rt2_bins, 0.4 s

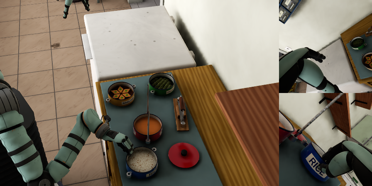R 395 -508 51, 21 -56 -80, 28 -75 60, 0, tips 14 34 102, 18 47 103, 3 48 102. L 459 -68 426, 0 0 -100, -100 0 0, 81, tips 13 10 103, 18 -89 104, 3 -90 105. Base. Camera -45 -1180 1141, 42 58 -69, 81 -59 0

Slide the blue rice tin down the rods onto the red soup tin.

0 128 129 155 128 128 128 255 127 127 129 128 128 128 128 128 128 128 128 128 128 128 128 0 128 128 128 128 128 128 128 128 128 128 128 128
